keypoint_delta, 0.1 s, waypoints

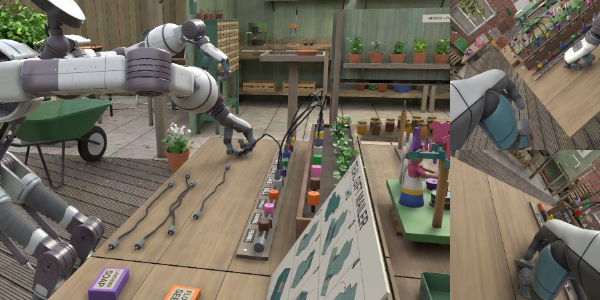R 57 492 1600, 13 97 -22, 86 0 51, 9, tips 24 37 133, 26 79 135, 8 54 93. L -40 263 1939, -1 100 0, -92 -1 40, 10, tips 24 -37 133, 26 -80 135, 8 -54 93. Base. Camera 499, 0 28 96, 100 1 0

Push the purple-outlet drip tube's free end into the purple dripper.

R499500500508500505493500496t500507500i501494500m500500500 L500500500505501498497501501t500500500i500500500m500500500 B500500500
